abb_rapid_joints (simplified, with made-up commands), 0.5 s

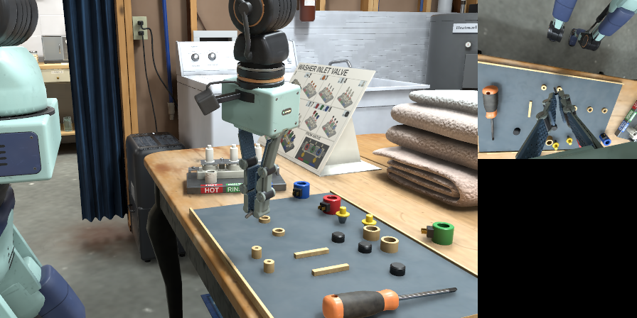R joints 17 29 -11 126 28 31 101, 383 -128 872, 3 16 -99, -47 88 13, 8. Torso joints 374. Camera 160 -765 1112, 28 93 -25, 96 -29 0
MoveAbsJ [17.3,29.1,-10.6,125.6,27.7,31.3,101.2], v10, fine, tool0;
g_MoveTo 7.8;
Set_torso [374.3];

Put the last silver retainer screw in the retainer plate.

MoveAbsJ [26.8,29.1,2.9,124.6,40.3,40.1,81.1], v200, fine, tool0;
g_MoveTo 5.3;
